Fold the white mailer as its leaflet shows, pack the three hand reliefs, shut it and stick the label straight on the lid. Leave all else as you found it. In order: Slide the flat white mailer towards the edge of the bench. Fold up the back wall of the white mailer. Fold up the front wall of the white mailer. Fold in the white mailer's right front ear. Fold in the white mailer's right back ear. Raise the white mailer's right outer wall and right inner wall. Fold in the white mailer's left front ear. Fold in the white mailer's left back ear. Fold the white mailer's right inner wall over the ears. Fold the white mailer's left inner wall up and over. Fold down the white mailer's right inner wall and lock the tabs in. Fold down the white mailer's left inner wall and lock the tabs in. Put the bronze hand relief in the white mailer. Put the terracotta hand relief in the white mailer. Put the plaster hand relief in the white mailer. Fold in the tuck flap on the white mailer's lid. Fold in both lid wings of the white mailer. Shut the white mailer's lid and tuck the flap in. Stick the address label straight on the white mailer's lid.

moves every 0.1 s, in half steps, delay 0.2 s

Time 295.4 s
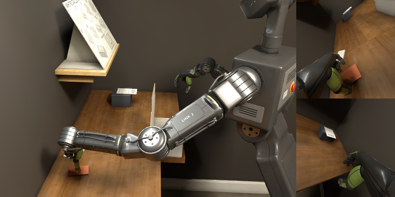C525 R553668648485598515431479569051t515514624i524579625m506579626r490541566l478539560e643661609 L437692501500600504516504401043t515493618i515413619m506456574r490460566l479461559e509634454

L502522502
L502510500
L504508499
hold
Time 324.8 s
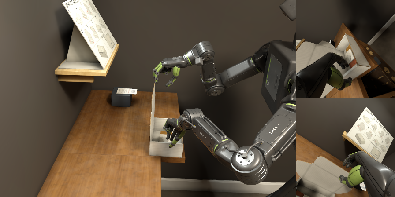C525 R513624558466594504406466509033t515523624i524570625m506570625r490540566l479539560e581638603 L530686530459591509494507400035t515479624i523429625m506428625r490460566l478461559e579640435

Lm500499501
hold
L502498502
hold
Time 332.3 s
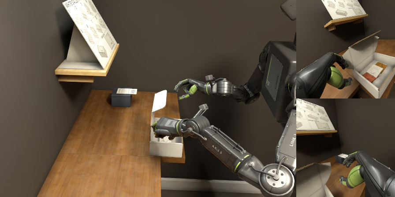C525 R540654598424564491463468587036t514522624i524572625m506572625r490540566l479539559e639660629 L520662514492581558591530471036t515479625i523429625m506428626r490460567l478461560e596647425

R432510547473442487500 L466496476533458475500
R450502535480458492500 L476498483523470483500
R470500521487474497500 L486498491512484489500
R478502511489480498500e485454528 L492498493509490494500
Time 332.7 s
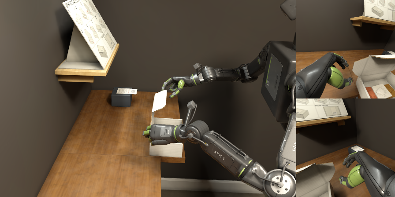C525 R527657606441565452429488570036t514522624i524572625m506572625r490540566l479539559e640640649 L512661510486567573599514507036t515479625i523429625m506428626r490460567l478461560e601654430

R477502509491480498500e481454525 L492498491509490494500
R478502511493480497500 L492500493509490494500
R478504511491480498500 L491498494507490494500
R479504508491482498500 L491498494507490494500
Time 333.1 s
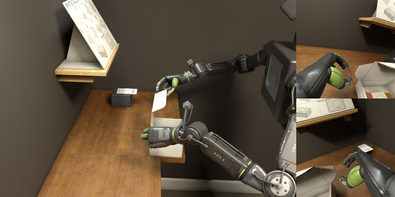C525 R522658608451562439419494558036t514522624i524572625m506572625r490540566l479539559e636630653 L510661509483562576598508515036t515479625i523429625m506428626r490460567l478461560e601656433

R478502511491482498500 L491498494509490494500
R480502510493482497500 L492498493509490494500
R480500510494484499500 L492498493507490494500
R489498504496490499500
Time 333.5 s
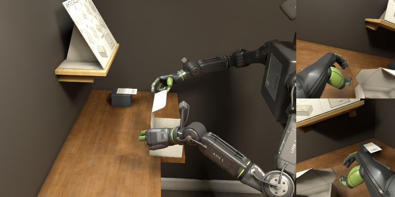C525 R517659610462559429412499547036t514522624i524572625m506572625r490540566l479539559e630623656 L507660508480558579597502523036t515479625i523429625m506428626r490460567l478461560e601658435

R498496500498496500500 L500498498502498498500
L502498498
hold
hold
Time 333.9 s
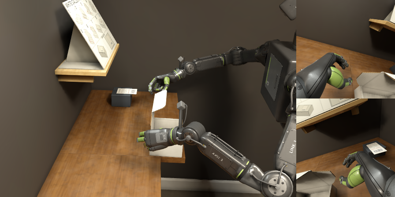C525 R516659611465557426409500542036t514522624i524572625m506572625r490540566l479539559e628622656 L506660507479557579597500526036t515479625i523429625m506428626r490460567l478461560e601658436

hold
R501498496 L502498498
R501498494 L503496495
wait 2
L502498500
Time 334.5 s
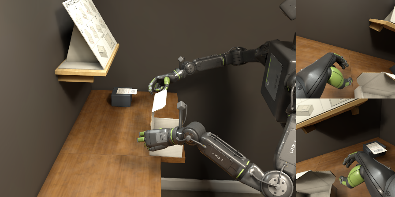C525 R516659611465557426410500543036t514522624i524572625m506572625r490540566l479539559e628622655 L506660507479557579597500526036t515479625i523429625m506428626r490460567l478461560e601658436

hold
R500498480t501504500i500496500m500496500 L504498518t500493500i500504501m500505500
R499498445 L507498552
R497498429m500496500 L511498569t500493500i500505500m500506500
R495496438t500503500i500496500m500496500 L509498561t500494500i500507500m500506500
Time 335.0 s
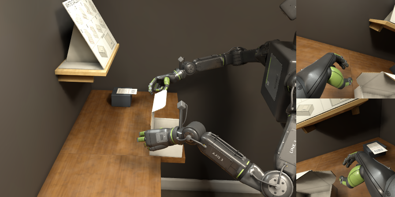C525 R515659608465557426409500542032t515524624i524570625m506571625r490540566l479539559e626624654 L506660510479557579597500526031t515476625i523430626m506430626r490460567l478461560e600660440

R499496455500502500500t500503500m500496500 L507498542500502500500t500495500i500507500m500506500
R501496475i500496500m500496500 L505498522t500494500i500506500m500506500
R501496487t500503500i500496500m500496500 L504498507t500494499i500507499m500506499
Rt500503500m500496500 Lt500494500i500507500m500506500
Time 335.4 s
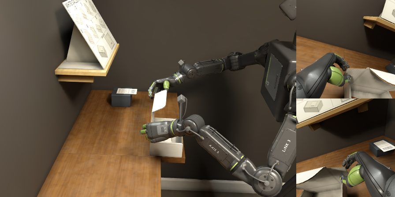C525 R515659596464557426410500543024t515527624i524566625m506565625r490540566l479539559e624630651 L508660522480557579597500525016t515468625i523438626m506438626r490460567l478461560e599663448

Rt500503500i500496500m500496500 Lt500495500i500506500m500505500
Rt500503500i500496500m500496500 Lt500496500i500506500m500505500
Rt500503500i500496500m500496500 Lt500496499i500505499m500500499
Rt500503500i500496500m500495500 Lt500494498i500503499m500503498r500500499l501500499
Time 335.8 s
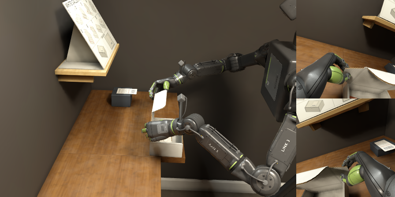C525 R515659595464557426410500543016t515531624i524561625m506561625r490540566l479539559e624630651 L508660523480557579597500525003t515462625i523446626m506444626r490460567l478461560e599663448

Rt500503500i500496500m500495500 Lt501490496i499503498m500505497r500500497l501500497
Rt500503500i500496500m500495500 Lt501486495i498505497m499507497
R509500494500506500500t500504500i500496500m500501500 L508498498500494500500t501487495r500500497l501500497
R522500489500518500500t499498500i500496500e519524492 L520500500500480500500m499507497r500500497l501500497
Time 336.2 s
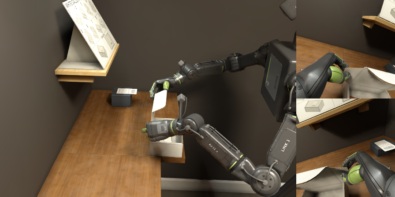C525 R514659595464557426410500543007t516534624i524556625m506556626r490540566l479539559e624630651 L508660523480557579597500525000t515461624i524448625m507444625r490460565l479461558e599663448

R532498485500530500500t499500500i500499500m500498499 L531500502500468500500t502488496
R533496483500534500500t500504499i499499499m500494498r500501499l500500499 L536500505500464500500r500500497l500500498e545534558
R531498481500538500500t501510497i498497498m500492497r500500497l500500498 L535500509500462500500r500500497l500500498e537528558
R528498476500540500500t501512496i499496498m499492497l501500497 L532502514500462500500e525518552
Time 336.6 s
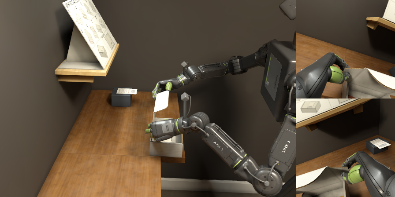C525 R519659594453557433418500557005t515535624i524553625m506557626r490540566l479539559e629639648 L512660523467557575591500541000t514460624i523448625m506444626r491460561l480461555e606669457

R524500470500540502500t502509497i499497499m499491496r500500497 L529502520500460500500m500509496r499499497l500499498e512510547
R523500464500540502500i499496499m499490496r500500497l501501497 L531502528500460500500e502504547
R521502457498540500500t504505499i499495498m499489495 L530504537502460500500e492500551
R519506447496540501500m499491496r499500497l500500498 L528508543502458500500t502491497i499508498r500499499l500499499e484496559
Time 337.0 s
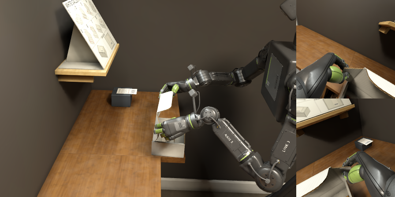C525 R524659591435557450439499579000t513541622i523553625m506556626r491540563l480539556e630653636 L517660526445557561575501566000t514459624i523447625m507443626r490459558l479460553e610672467

R517510447497538503500t502507498i499493497m500494497r499500497l500500498 L528512543502462502500e479494557
R517512454499532504500t500508497i498493497m500497498l500500498 L524514538503468503500e488496548
R518516461499520504500r500501498l500501498 L524518526503478503500t499489496i498508497m499503499r500499499l500499499
R522522471497506507500 L525522513503492505500
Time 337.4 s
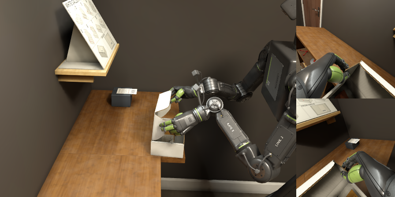C525 R528660584421555472466500594001t517538624i524555625m506552625r490540559l479540553e627665617 L523662533429555543552500586000t518460624i524445626m507447624r490459557l478459551e607671478

R526528478497498507500 L528528504504502507500
R525534482495494507500t499507498r500501499l500501499e539502510 L527534502506504507500
R521538483496494509500e538500514 L523538501506504507500
R517542486497492507500 L520540500504506507500
